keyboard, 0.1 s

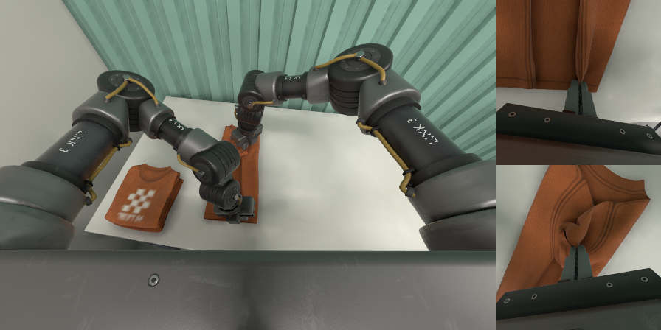R -14 581 457, -11 98 14, 79 0 61, 2. L -13 596 172, 25 97 -2, 96 -25 -9, 3. Base. Head 0 58. Camera 620, 0 85 53, 100 0 0

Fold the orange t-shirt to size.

R> r1 L> z2
